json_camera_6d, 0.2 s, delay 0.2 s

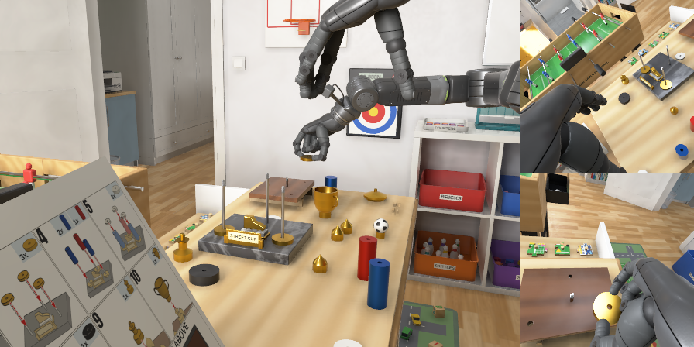R 123 -33 1244, -26 96 3, -64 -19 74, 21, tips 17 21 107, 17 71 108, 6 44 65, -10 41 58, -22 41 52. L 121 -104 578, 8 93 36, 84 13 -52, 96, tips 15 12 123, 21 -106 124, 4 -106 125, -13 -107 122, -28 -104 102. Base. Camera 1125, 0 -97 -25
{"right": {"position": [0.123, -0.033, 1.244], "rotation": [-0.723, -0.179, -0.667, -0.639, -0.194, 0.744], "gripper": 0.021, "thumb": [0.017, 0.021, 0.107], "index": [0.017, 0.071, 0.108], "middle": [0.006, 0.044, 0.065], "ring": [-0.010, 0.041, 0.058], "little": [-0.022, 0.041, 0.052]}, "left": {"position": [0.121, -0.104, 0.578], "rotation": [0.533, -0.346, 0.772, 0.842, 0.130, -0.523], "gripper": 0.096, "thumb": [0.015, 0.012, 0.123], "index": [0.021, -0.106, 0.124], "middle": [0.004, -0.106, 0.125], "ring": [-0.013, -0.107, 0.122], "little": [-0.028, -0.104, 0.102]}, "base": [0.000, 0.000, 0.000]}

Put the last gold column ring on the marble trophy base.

{"right": {"position": [0.081, -0.037, 1.145], "rotation": [-0.716, -0.176, -0.676, -0.649, -0.191, 0.737], "gripper": 0.006, "thumb": [0.017, 0.024, 0.105], "index": [0.017, 0.066, 0.106], "middle": [0.006, 0.045, 0.064], "ring": [-0.011, 0.042, 0.058], "little": [-0.021, 0.041, 0.052]}, "left": {"position": [0.121, -0.104, 0.578], "rotation": [0.533, -0.347, 0.772, 0.842, 0.130, -0.523], "gripper": 0.096, "thumb": [0.015, 0.012, 0.123], "index": [0.021, -0.106, 0.124], "middle": [0.004, -0.106, 0.125], "ring": [-0.013, -0.107, 0.122], "little": [-0.028, -0.104, 0.102]}, "base": [0.000, 0.000, 0.000]}
